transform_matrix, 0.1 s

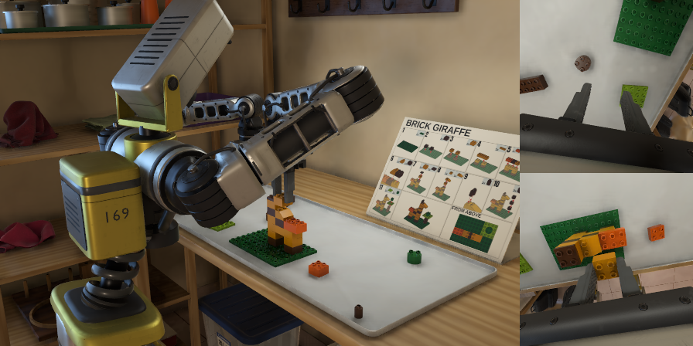R 343 -14 153, 0 0 -100, 9 -100 0, 30. L 398 208 121, 0 -1 -100, -100 -6 0, 45. Base. Camera -346 -1005 549, 52 81 -27, 84 -54 -3
right matrix: 0.996 0.087 0.005 0.343 0.087 -0.996 -0.002 -0.014 0.005 0.002 -1.000 0.153; gripper: 0.030
left matrix: 0.064 -0.998 -0.003 0.398 -0.998 -0.064 -0.007 0.208 0.007 0.003 -1.000 0.121; gripper: 0.045
base: 0.000 0.000 0.000

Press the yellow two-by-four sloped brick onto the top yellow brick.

right matrix: 0.998 0.069 0.004 0.355 0.069 -0.998 -0.003 0.025 0.004 0.003 -1.000 0.171; gripper: 0.000
left matrix: 0.064 -0.998 -0.001 0.409 -0.998 -0.064 -0.003 0.255 0.002 0.001 -1.000 0.108
